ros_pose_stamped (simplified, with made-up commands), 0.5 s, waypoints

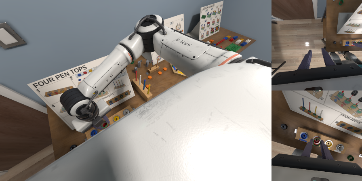R 316 31 71, 0 0 -100, 19 -98 0, 33. L 340 411 309, 0 0 -100, 11 -99 0, 44. Base. Head -34 57. Camera 128 -40 559, 45 -31 -83, -57 -82 0
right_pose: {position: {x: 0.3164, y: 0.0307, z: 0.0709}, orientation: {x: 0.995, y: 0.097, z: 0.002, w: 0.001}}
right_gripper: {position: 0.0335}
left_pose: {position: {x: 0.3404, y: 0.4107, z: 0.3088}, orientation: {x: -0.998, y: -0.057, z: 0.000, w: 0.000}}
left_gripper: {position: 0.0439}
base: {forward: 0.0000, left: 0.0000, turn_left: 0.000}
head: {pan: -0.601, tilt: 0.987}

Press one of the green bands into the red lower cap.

right_pose: {position: {x: 0.3159, y: 0.0303, z: 0.0499}, orientation: {x: 0.995, y: 0.097, z: 0.002, w: 0.002}}
right_gripper: {position: 0.0000}
left_pose: {position: {x: 0.3405, y: 0.4107, z: 0.3088}, orientation: {x: -0.998, y: -0.056, z: -0.005, w: 0.000}}
head: {pan: -0.599, tilt: 0.986}
